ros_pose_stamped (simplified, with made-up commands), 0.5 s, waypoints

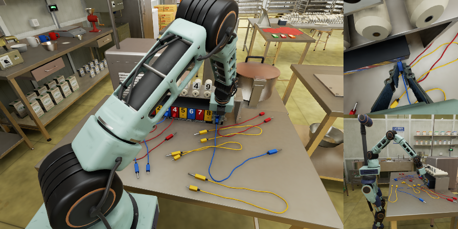R 600 -296 905, 36 -2 -93, -8 -100 0, 14. Base. Camera -110 -181 1465, 79 13 -60, 14 -99 -3
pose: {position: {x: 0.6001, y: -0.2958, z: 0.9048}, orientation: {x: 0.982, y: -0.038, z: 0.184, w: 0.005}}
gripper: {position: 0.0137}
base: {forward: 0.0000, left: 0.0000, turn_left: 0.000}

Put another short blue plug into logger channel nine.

pose: {position: {x: 0.6259, y: -0.2974, z: 0.9070}, orientation: {x: 0.979, y: -0.041, z: 0.200, w: 0.007}}
gripper: {position: 0.0000}
base: {forward: -0.0002, left: 0.0000, turn_left: 0.000}
